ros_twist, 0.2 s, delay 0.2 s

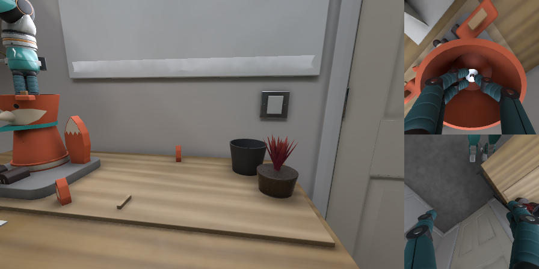R 418 -135 407, 0 0 -100, 0 100 0, 126, tips 0 -75 146, 12 74 147, -12 74 147. L 201 715 176, -1 0 -100, 14 99 0, 8, tips 0 13 145, 12 -13 146, -12 -12 146. Base. Head 46 13. Camera 173 67 226, 68 70 -22, 72 -70 0

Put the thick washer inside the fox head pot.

right_twist: {linear: {x: 0.000, y: 0.000, z: 0.000}, angular: {x: 0.00, y: 0.00, z: 0.00}}
right_gripper: {position: 0.126}
right_thumb: {thumb_x: 0.000, thumb_y: 0.000, thumb_z: 0.000}
right_index: {index_x: 0.000, index_y: 0.000, index_z: 0.000}
right_middle: {middle_x: 0.000, middle_y: 0.000, middle_z: 0.000}
left_twist: {linear: {x: 0.000, y: 0.000, z: 0.000}, angular: {x: 0.00, y: 0.00, z: 0.00}}
left_gripper: {position: 0.018}
left_thumb: {thumb_x: 0.000, thumb_y: 0.000, thumb_z: 0.000}
left_index: {index_x: 0.000, index_y: 0.006, index_z: 0.001}
left_middle: {middle_x: 0.000, middle_y: 0.007, middle_z: 0.005}
cmd_vel: {linear: {x: 0.000, y: 0.000}, angular: {z: 0.00}}
head: {pan: 0.00, tilt: 0.00}
